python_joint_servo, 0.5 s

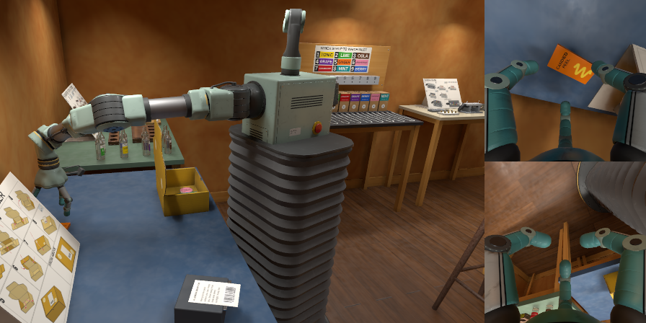R joints 82 48 -92 138 114 -107 19, 338 -190 164, 0 0 -100, -25 97 0, 44, tips 0 -30 133, 26 15 132, -26 15 133. L joints 89 82 -120 58 128 -75 23, 332 721 83, 0 1 -100, -87 -49 0, 82, tips 0 49 147, 43 -24 147, -43 -24 147. Torso joints 426. Base. Camera -845 855 660, 74 -57 -35, -59 -80 5
right.servo_j([1.432, 0.845, -1.608, 2.402, 1.998, -1.868, 0.336])
right.gripper.move(0.044)
right.move_thumb(0.000, -0.030, 0.133)
right.move_index(0.026, 0.015, 0.132)
right.move_middle(-0.026, 0.015, 0.133)
left.servo_j([1.552, 1.428, -2.091, 1.013, 2.237, -1.312, 0.399])
left.gripper.move(0.082)
left.move_thumb(0.000, 0.049, 0.147)
left.move_index(0.043, -0.024, 0.147)
left.move_middle(-0.043, -0.024, 0.147)
torso.move(0.426)
base.move(0.000, 0.000, 0.000)

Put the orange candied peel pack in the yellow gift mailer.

right.servo_j([1.432, 0.844, -1.608, 2.401, 1.998, -1.868, 0.335])
right.gripper.move(0.043)
right.move_index(0.026, 0.015, 0.133)
left.servo_j([1.398, 1.361, -2.101, 0.932, 2.319, -1.169, 0.288])
left.gripper.move(0.074)
left.move_thumb(0.000, 0.044, 0.146)
left.move_index(0.037, -0.022, 0.146)
left.move_middle(-0.037, -0.022, 0.146)
